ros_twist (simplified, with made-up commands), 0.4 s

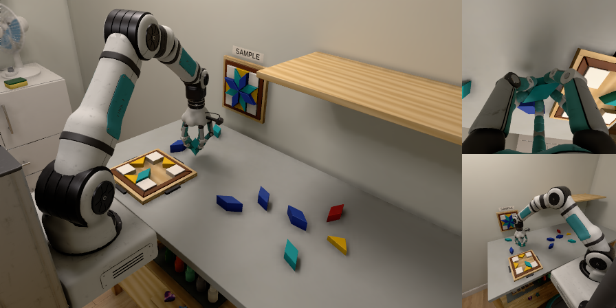R 611 253 76, 1 0 -100, -74 67 0, 36, tips 0 -19 147, 26 -9 146, 17 24 146, -17 24 146, -27 -9 146. Base. Camera -145 -577 722, 64 56 -52, 68 -74 4

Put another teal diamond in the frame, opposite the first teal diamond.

twist: {linear: {x: -0.213, y: 0.076, z: 0.001}, angular: {x: 0.00, y: 0.01, z: -0.69}}
gripper: {position: 0.021}
thumb: {thumb_x: 0.000, thumb_y: 0.000, thumb_z: 0.000}
index: {index_x: 0.000, index_y: 0.000, index_z: 0.000}
middle: {middle_x: 0.000, middle_y: 0.000, middle_z: 0.000}
ring: {ring_x: 0.000, ring_y: 0.000, ring_z: 0.000}
little: {little_x: 0.000, little_y: 0.000, little_z: 0.000}
cmd_vel: {linear: {x: 0.000, y: 0.000}, angular: {z: 0.000}}
